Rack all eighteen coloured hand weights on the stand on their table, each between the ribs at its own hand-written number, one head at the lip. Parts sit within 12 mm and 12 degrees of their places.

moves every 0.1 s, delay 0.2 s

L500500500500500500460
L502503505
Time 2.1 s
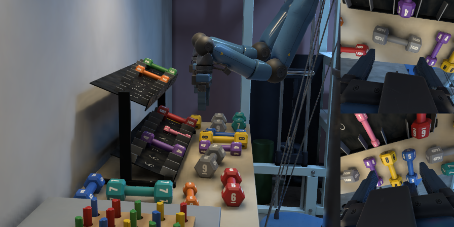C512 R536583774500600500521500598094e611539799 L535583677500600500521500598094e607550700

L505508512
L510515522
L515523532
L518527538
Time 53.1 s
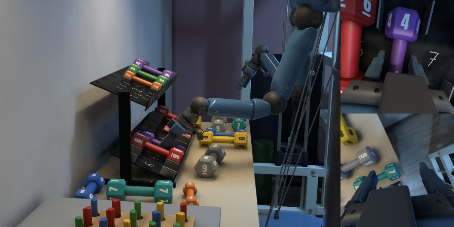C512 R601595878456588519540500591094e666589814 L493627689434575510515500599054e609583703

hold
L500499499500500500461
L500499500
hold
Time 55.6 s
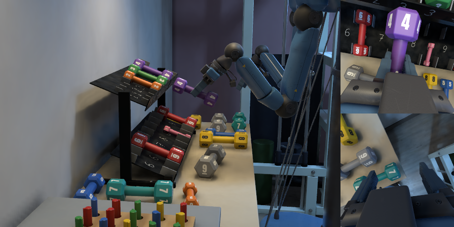C512 R601595878456588520540500591094e666589814 L526572706432573510514500599028e622587708

L481457534
L474464535
L470470534
L467476533500500501500
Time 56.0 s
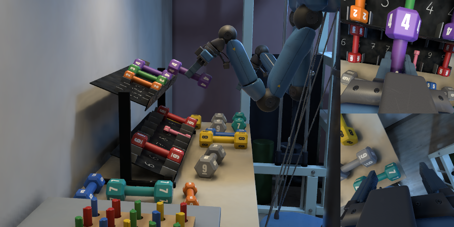C512 R601595878456588520540500591094e666589814 L519556720432572510514500599028e604582712

L464479532
L461483530500501500500
L460487527500501500500
L461490524500500500500
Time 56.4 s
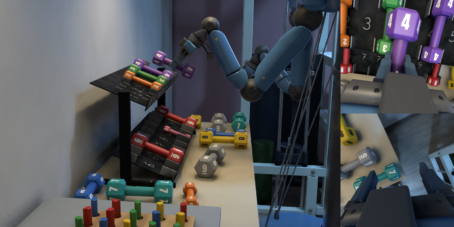C512 R601595878456588520540500591094e666589814 L502549735432573510514500599028e589573720

L463491520500500500500
L471490514
L481490508
L493491503500500501500
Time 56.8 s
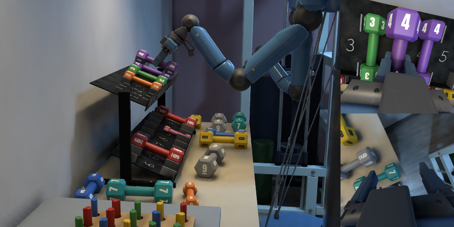C512 R601595878456588519540500591094e666589814 L483548745435575510515500599028e578562726

L501491500
hold
hold
L503493500501500502500
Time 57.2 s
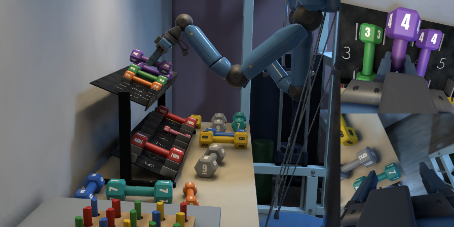C512 R601595878456588519540500591094e666589814 L479548746435576509515500599028e574559727

hold
L502496500
L500500500500500502500
L499507501
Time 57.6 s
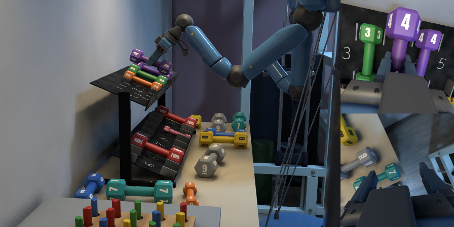C512 R601595878456588519540500591094e666589814 L479548746434575510515500599028e575559727

L499513501500500502500
L500514501
L501511501
L502506501
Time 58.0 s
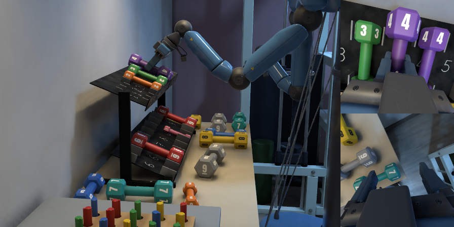C512 R601595878456588519540500591094e666589814 L477555746433574510515500599028e577561726

L502504500
L502499500
L503497500
hold
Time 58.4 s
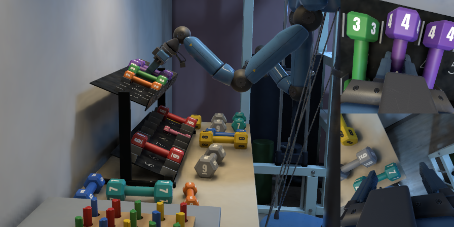C512 R601595878456588519540500591094e666589814 L476560747434574510515500599028e579564726

L502496500
hold
L501500500500500501517
hold
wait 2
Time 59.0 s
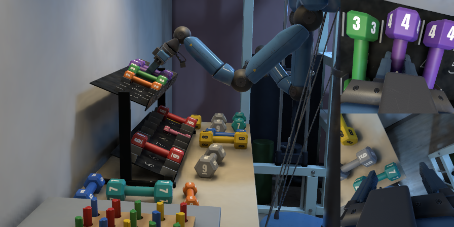C512 R601595878456588519540500591094e666589813 L477560747433574510515500599028e579563726

hold
hold
hold
hold
